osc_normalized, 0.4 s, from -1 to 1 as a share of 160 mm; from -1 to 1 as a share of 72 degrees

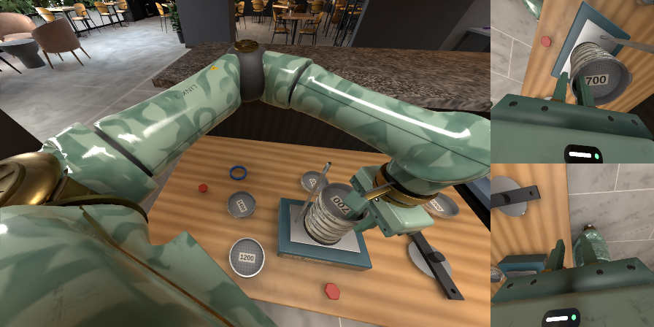R 409 -333 170, 0 -1 -100, -76 -65 0, 30. L 422 -41 232, 1 -1 -100, 70 71 0, 18. Base. Camera 159 50 575, 51 43 -74, 64 -77 0

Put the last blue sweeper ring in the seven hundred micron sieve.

[0.000, 0.000, 0.000, 0.000, 0.000, 0.000, 0.45, -0.246, 0.128, 0.145, 0.018, 0.017, -0.118, 0.56, 0.000, 0.000, 0.000]
